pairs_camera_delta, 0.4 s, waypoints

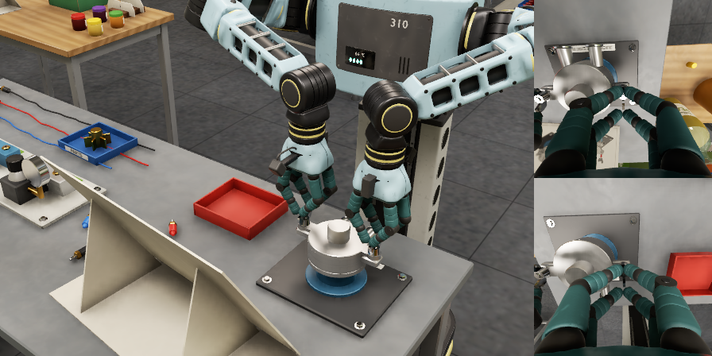R 68 45 1098, 2 84 54, -78 -32 54, 0, tips 19 -7 130, 19 8 131, -19 8 131, -19 -8 131. L 178 89 1026, 0 86 51, 76 33 -56, 0, tips 18 9 130, 19 -7 131, -19 -8 131, -19 8 131. Base. Camera 756, -1 -85 -52

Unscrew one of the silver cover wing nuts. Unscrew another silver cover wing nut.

R: position x=+25 y=-9 z=-2 rotation rx=+6.7 ry=+45.7 rz=+14.2 grip=+35 thumb thumb_x=+0 thumb_y=-18 thumb_z=+1 index index_x=+0 index_y=+18 index_z=+0 middle middle_x=+0 middle_y=+18 middle_z=+0 ring ring_x=+0 ring_y=-18 ring_z=+0 | L: position x=+13 y=-12 z=+6 rotation rx=-4.8 ry=+32.4 rz=+34.3 grip=+35 thumb thumb_x=+0 thumb_y=+17 thumb_z=+1 index index_x=+0 index_y=-18 index_z=+0 middle middle_x=+0 middle_y=-17 middle_z=+0 ring ring_x=+0 ring_y=+19 ring_z=+0 | base forward=+0 left=+0 turn_left=+0.0
